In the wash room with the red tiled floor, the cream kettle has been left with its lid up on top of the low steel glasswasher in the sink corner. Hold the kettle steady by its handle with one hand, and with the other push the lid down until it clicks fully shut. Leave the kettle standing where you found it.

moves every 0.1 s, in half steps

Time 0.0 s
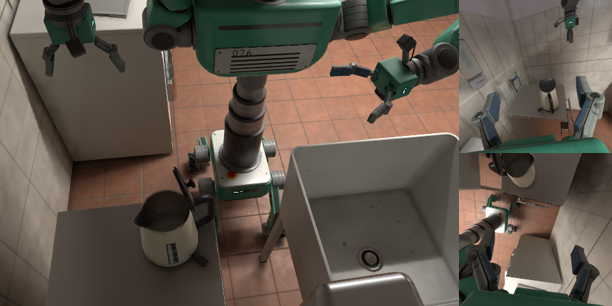C554 R432628388500600500401500484116e487572453 L565628380409507460460498591116e671608462

R497498503500500500460 L497498503500500500460
R504502493500500497460 L490510501501500496500
R513510479499500493460 L477530500503498492500
R524522465496498487500 L460552497507496487500
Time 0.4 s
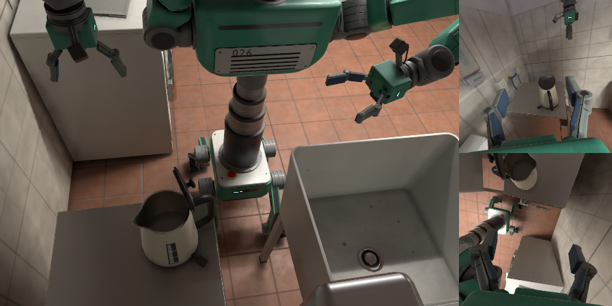C554 R434630385503600499401503484101e486572452 L562633379409511459459498591082e670608460

R535530453494496483460 L448574496510496482500
R544532450496498482460 L441584497510496479500
R549532453494498480460 L441586497511496477500
R555532459493496479460e496506476 L442586499511496477500
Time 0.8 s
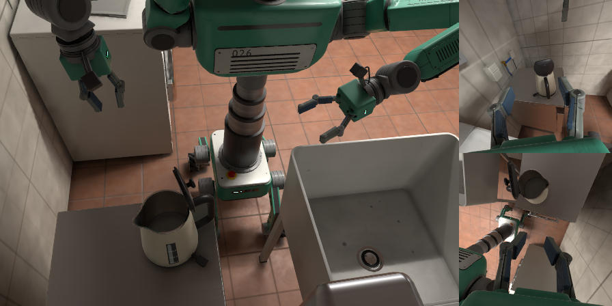C554 R445638374517598496403516482026e483572447 L549651378414529458456497590076e665612446

R558530467493496479466 L442584499510496479500
R562532472494498480500 L443584497510494479500
R565532474494498480500 L443584497511494477500
R566530481493498479500 L443584497511496477500
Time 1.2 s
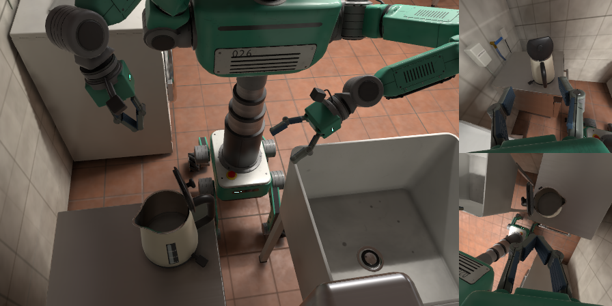C554 R459645368531595493407529479000e483573443 L537671377422546459452497588076e657622430

R568530488493498479500 L442584496510496479500
R569528493493496479500e503502494 L442584496510496479500
R571528497493496479500e504502493 L443584495510494479500
R569530501493498479500e501500496 L443584492511494477500
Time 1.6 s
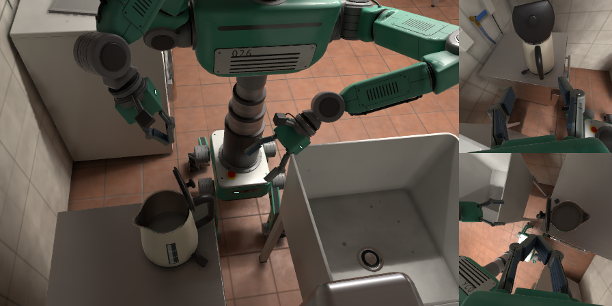C554 R475653366546588490413542475000e484573443 L524690375432561460449498586076e641626416

R571530505493498479500e497500497 L443584492511496477500
R565530508494496480500e494502494 L446576492510496479500
R557528511494496480500e493502493 L453568490508496483500
R542524511496498484500e491500489 L462552490506496486500
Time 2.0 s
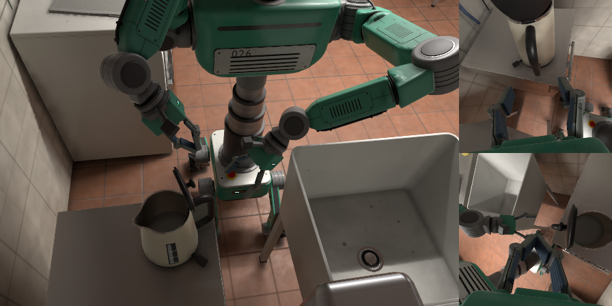C554 R488660367559580488421554471000e483573443 L513707372442573464446499584076e620628407

R530522510497498489500 L472538492506496489500
R516514507 L484520496504498493500
R507504504497500497500 L494506500
hold
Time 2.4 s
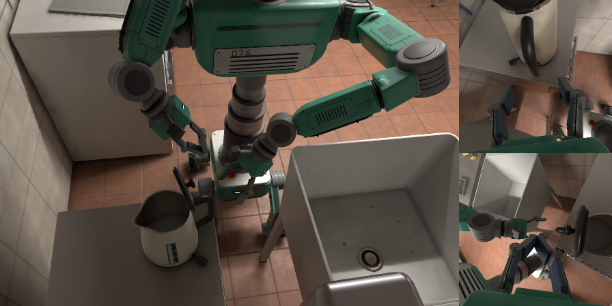C554 R491663368562577487423556470000e482573442 L509711371446577465445500584076e611629405

R503496503500500500500 L503496503
hold
hold
hold
R501496504
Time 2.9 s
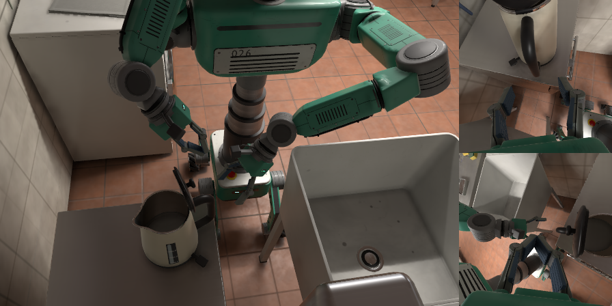C554 R491663368562578487423556470000e481573442 L510711371446577465445500584076e612629405

R503494506 L504494504
hold
hold
hold
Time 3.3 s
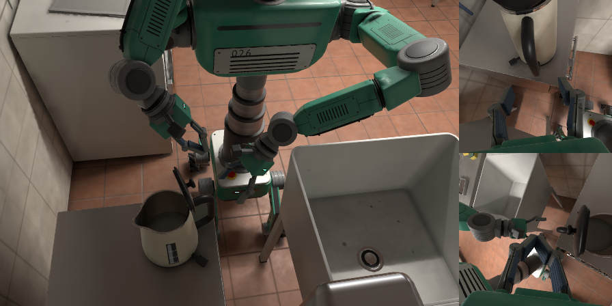C554 R491662368562578487423556470000e482573442 L510710371446577465445500584076e612629405

hold
R500504503 L490508496
R499510501 L476520487
R499520499 L465530479
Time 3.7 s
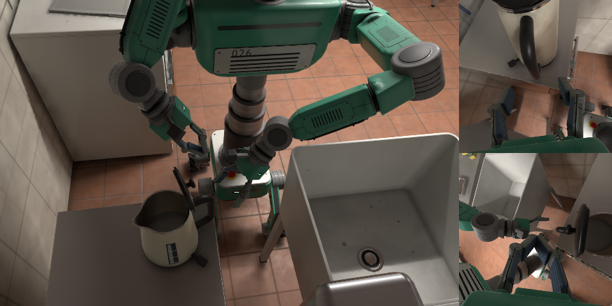C554 R491664368562578487423556470000e481573441 L506714369446577465445500584076e609631404

R499524499 L460534475497500500500
R497526500 L462534476
R496526501e497510475 L466528480499500501460
R497524500e500512475 L475520486499500501460
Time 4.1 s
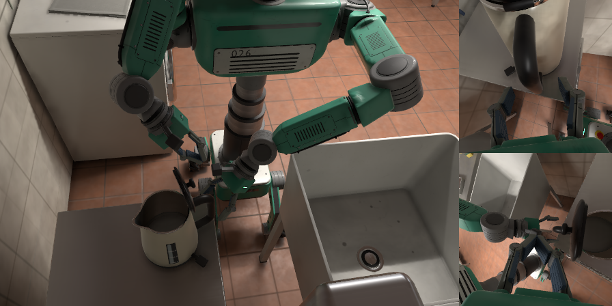C554 R490671367562578487423556470000e480574437 L498721363446577465445500584076e599638402

R499520501 L486512492499500501460
R500514503 L494504497
R500508503 L500498500500498500460
R501502501 L501496501500498500463
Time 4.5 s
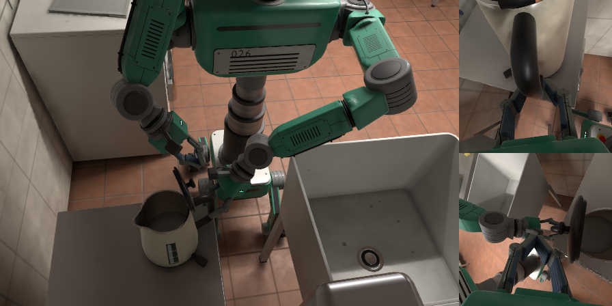C554 R489674367562578487423556470000e479575434 L497723362446576464445500583026e597640402

hold
hold
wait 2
R492498497
R479498493501500501500
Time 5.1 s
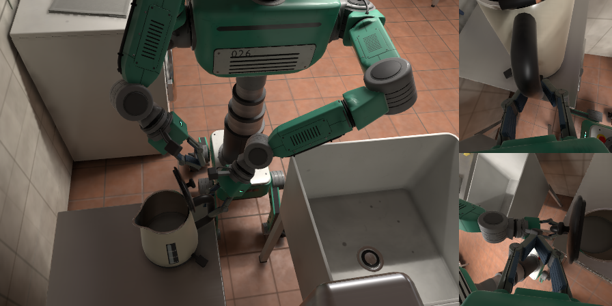C554 R488674366562578487423556470000e478576433 L496723362446576464445500583024e597640402

R466496486
R458496480503502503500e483510469
R453500479503504503500e484512465
R453506479501504504500
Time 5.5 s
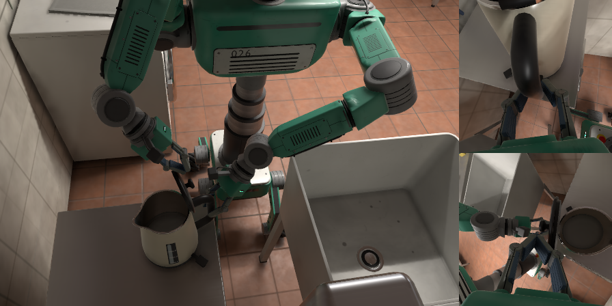C554 R479675362560579488422556472000e474577428 L496723362446576464445500583024e597640402

R455512480504504504500
R456516479504504504500
R459522482503504506500
R462528485503504506500
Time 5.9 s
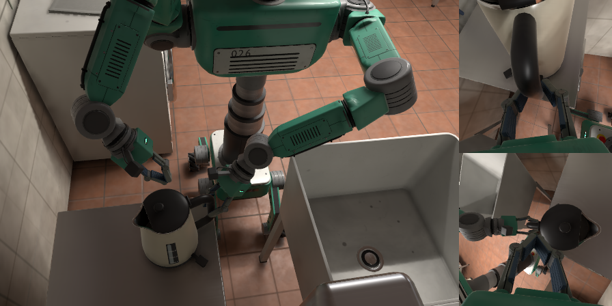C554 R469679357558581489419554476000e469580421 L496723362446576464445500583024e597640402

R466532486503504506500e487526459
R470538487504504504500e489530458
R475542489503506506500e490530459
R480544492503506506500e493528462
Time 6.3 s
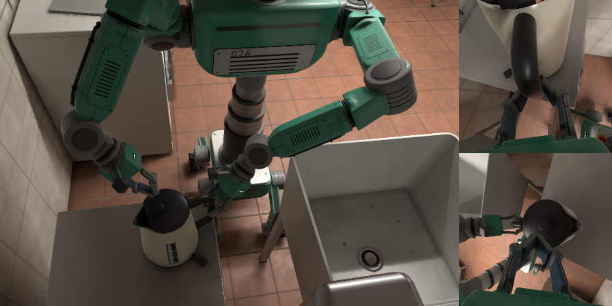C554 R462688354554583489417552481000e466585414 L496723362446576464445500583024e597640402

R487540496503504506500
R493534499503504506500
R497526500
R501516501
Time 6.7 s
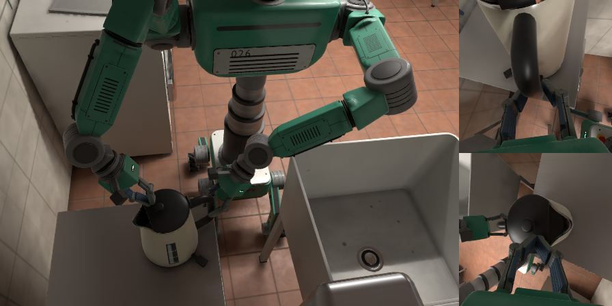C554 R460696352552585490415550484000e465589408 L496723362446576464445500583024e597640402

hold
hold
R501484504 L503496503500500500540
R501464507500500500540 L503496503500500500540
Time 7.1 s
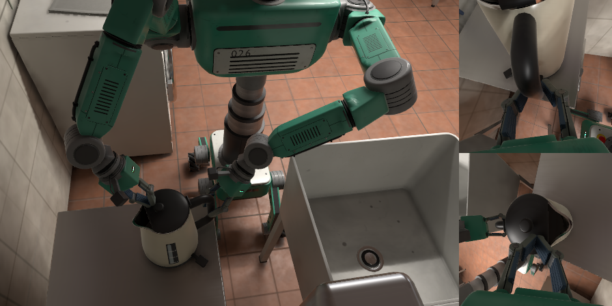C554 R460696353551585490415550484000e465589409 L497723362446576464445500583024e597640402

R501442513500500500540e517480525 L503496503500500500540
R501428518500500500540e521476535 L503496503500500500540
R503426525500500500540 L501498504500500500540
R503430531500500500540 L501498504500500500540
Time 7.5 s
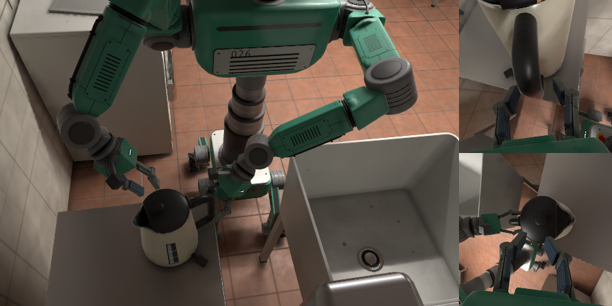C554 R460683356551585489415549484040e469583418 L497723362446577464445500583064e597640402

R503438534500500500540 L501496504500500500540
R502448533500500500540 L504494504500500500540
R501460527501500499538e511488523 L520484514499500501532
R501470521 L537470525
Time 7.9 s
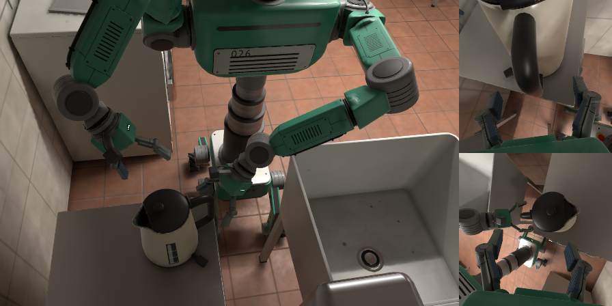C554 R460672362552585489415550484110e472577427 L498722363446576464445500583115e599639402

R504482513 L554452534
L561440541
L557438539
L548442534
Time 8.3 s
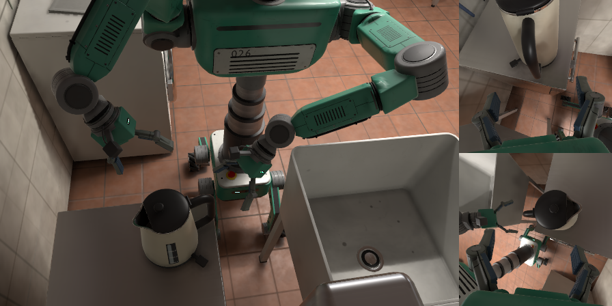C554 R460670364552585489415550484116e472577429 L510710371446576464445500583116e613629405

L537452525
L527462521
L514478511
L506492506501500499500
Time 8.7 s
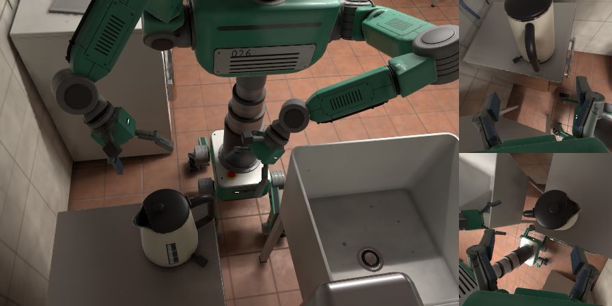C554 R460670364552585490415550484116e472577428 L516702375446576464445500583116e619622409

hold
hold
hold
hold
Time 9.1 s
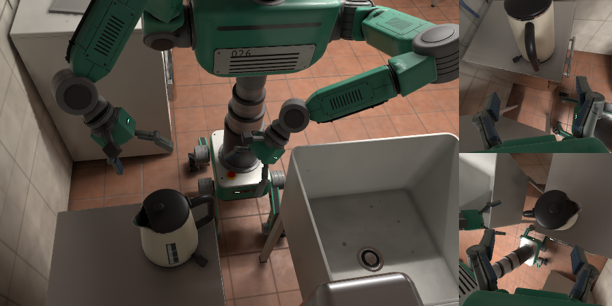C554 R460670364552585490415550484116e472577428 L516702375446576464445500583116e619622409

hold
hold
hold
hold
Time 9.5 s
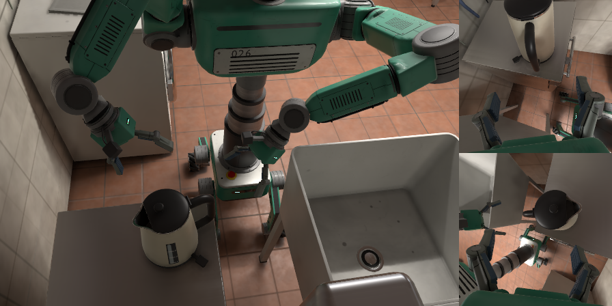C554 R460670364552585490415550484116e472577428 L516702375446577464445500583116e619622409

hold
hold
hold
hold
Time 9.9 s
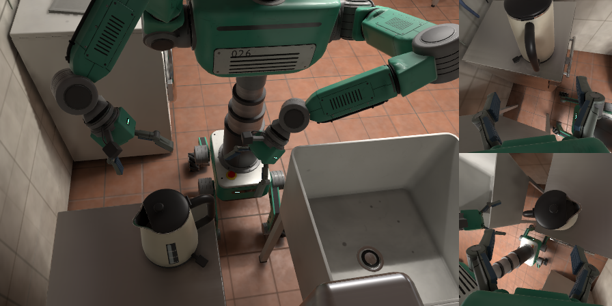C554 R460670364552585490415550484116e472577428 L516702375446577464445500583116e619622409

done
